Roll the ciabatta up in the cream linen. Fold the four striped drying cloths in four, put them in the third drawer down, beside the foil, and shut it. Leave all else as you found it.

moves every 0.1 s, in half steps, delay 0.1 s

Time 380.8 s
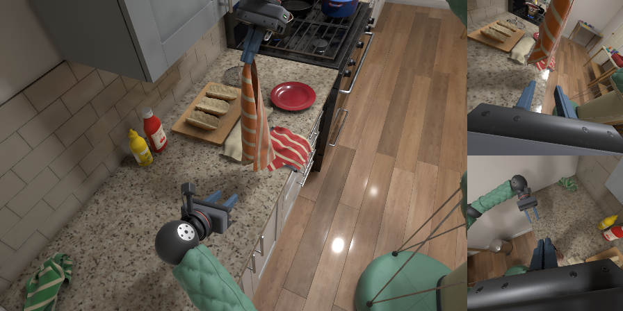C549 R494596408461577449421500561002e625563503 L478663359541547578591484462038e542675232

L508510520504508501500
L511518531508512502500
L512522540510516503500
L514526549511518504500
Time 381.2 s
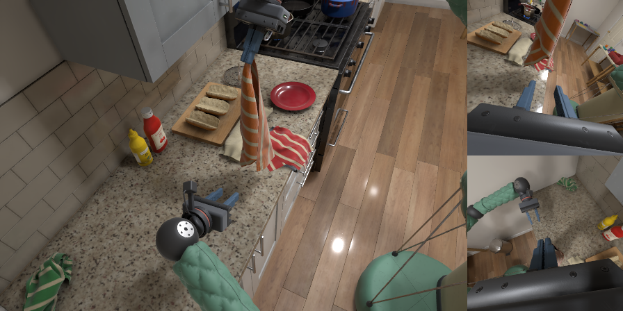C549 R494596408461577449421500561002e625563503 L479666364546544577588487455038e540679238

L516526549511518504500
L518528548511520504500e480530561
L518528548511520504500e480526563
L515526545511518504500
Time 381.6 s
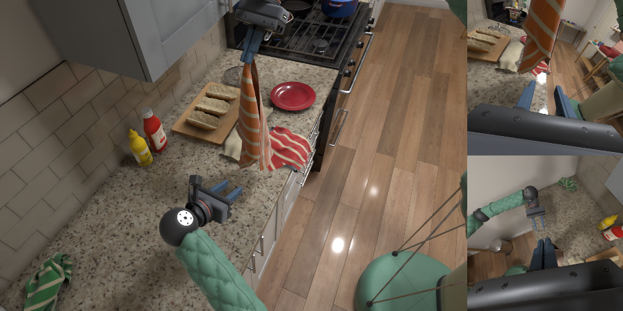C549 R494596408461577449421500561002e625563503 L482673374556538573581494441038e537686248

L515524545510516503500
L512518535508512502500
L508510521506508502500
L505504510
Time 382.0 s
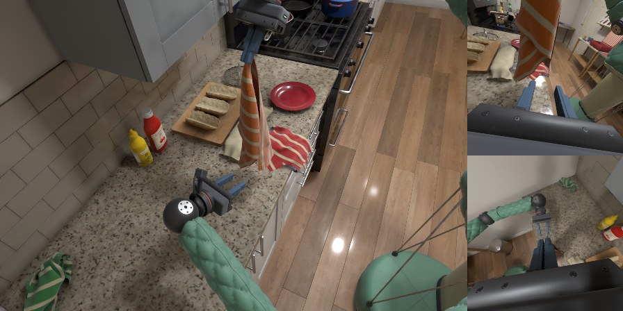C549 R494596408461577449421500561002e625563503 L484678382563534569574499433038e536690257

hold
hold
hold
hold
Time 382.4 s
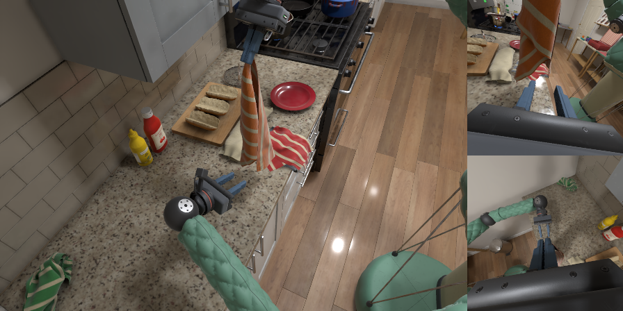C549 R494596408461577449421500561002e625562503 L484679383564534569573500432038e536690257

hold
hold
L512500508
L521504513
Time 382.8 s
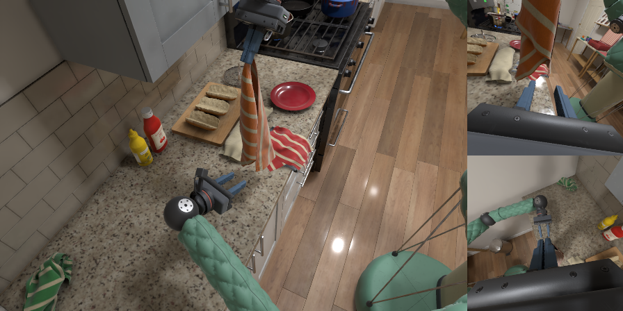C549 R494596408461577449421500561002e625563503 L485679384564534569573500432038e536691257

L533508523
L540510532e498512518
L544512539e498512520
L542514539
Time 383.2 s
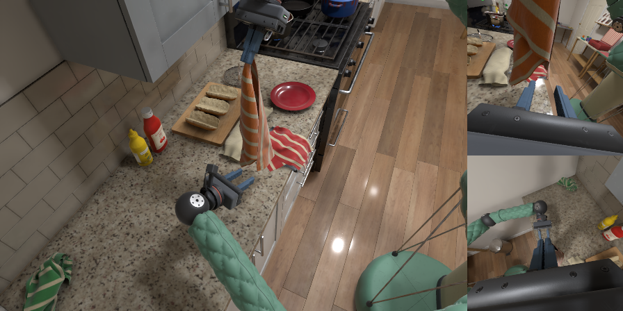C549 R494596408461577449421500561002e625562503 L494682391564534569573500432038e537693258

L540516540
L536514537
L529512528
L520506521
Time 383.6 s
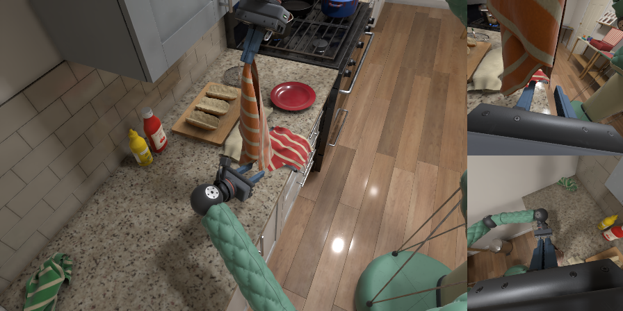C549 R494596408461577449421500561002e624563503 L500686398564534569573500432038e538697260

L513500513
hold
hold
hold
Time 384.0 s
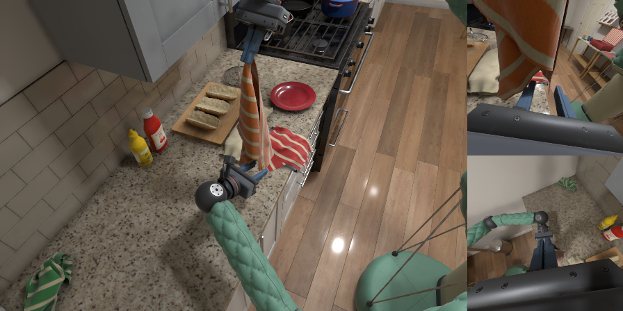C549 R494596408461577449421500561002e624562503 L501686399564534569573500432038e538698261

hold
hold
hold
L502496501500502500493
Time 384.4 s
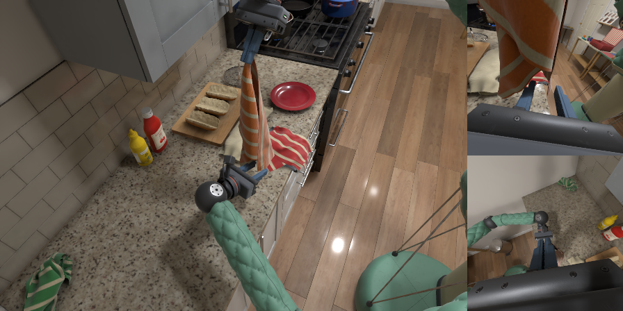C549 R494596408461577449421500561002e624563503 L501686399564534569573500432038e538698261

hold
hold
L504498501499500502493
hold
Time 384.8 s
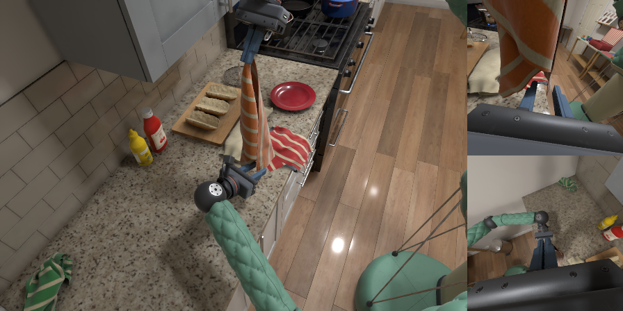C549 R494596408461577449421500561002e624563503 L501686399565534568573500431024e538698261

L504496501500500500493
hold
L502498501500500500493
hold
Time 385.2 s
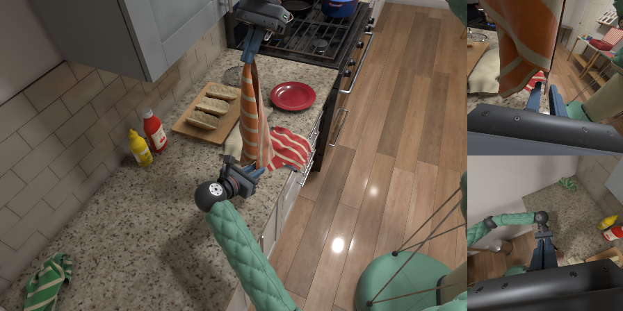C549 R494596408461577449421500561002e624562503 L501686399565534568573500431010e538698261

L504496501500500500497
L504496501
L504496501500500500497
hold
